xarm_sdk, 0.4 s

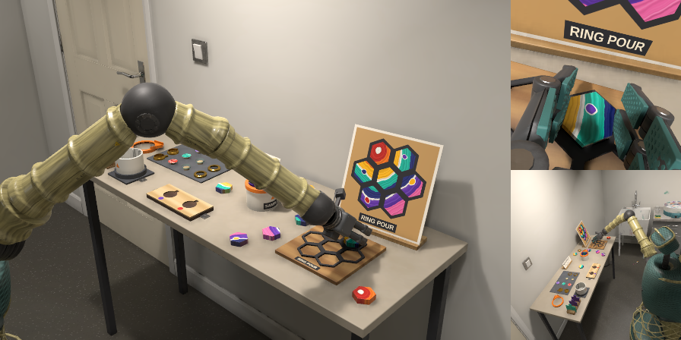R 718 -885 50, 75 -16 -64, -22 -98 -1, 49. Base. Camera -589 -1414 910, 75 49 -43, 54 -84 -2
arm.set_servo_cartesian([717.9, -885.1, 49.5, -179.4, -49.9, -13.2])
arm.set_gripper_position(371)
base.move(0.0, 0.0, 0.0)

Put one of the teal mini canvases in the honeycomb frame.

arm.set_servo_cartesian([717.9, -886.2, 46.8, -179.6, -49.6, -13.1])
arm.set_gripper_position(448)
